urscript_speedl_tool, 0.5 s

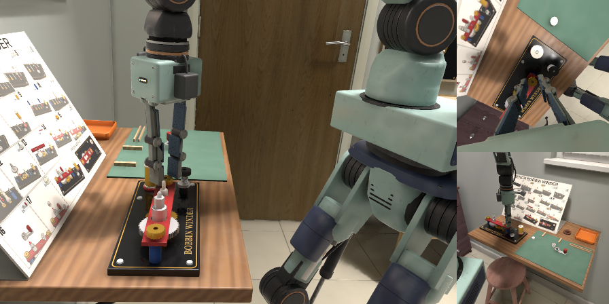R -86 256 585, 0 100 0, 61 0 79, 29. Base. Camera 1137, 3 35 94, 100 -7 0

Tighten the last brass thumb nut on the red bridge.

speedl(in_tool([0.000, -0.001, 0.006, 0.00, 0.00, -1.99]), a=5)
rq_move(202)
set_base([0.000, 0.000, 0.000])
